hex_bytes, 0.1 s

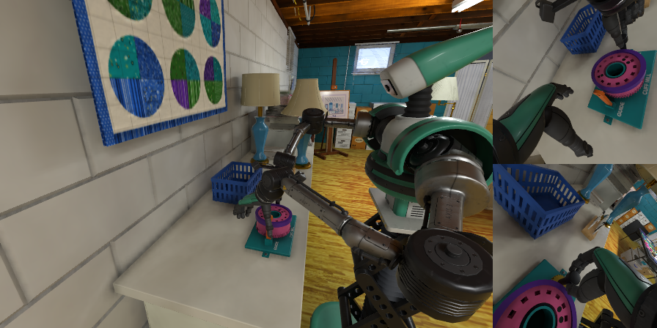R 126 440 824, 0 100 0, 11 0 99, 24, tips 15 28 124, 24 66 126, 7 67 126, -10 43 56, -22 42 51. L 30 414 600, 0 100 -1, 56 -1 -83, 96, tips 15 17 120, 21 -111 122, 4 -112 123, -12 -112 118, -28 -109 99. Base. Camera 548, 0 34 94, 100 1 0

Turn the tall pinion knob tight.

800800800800800800BEA8007E380080080E7F380081C802800800800800800800800800800800800800000800800800800800800800800800800800800800800800800800800
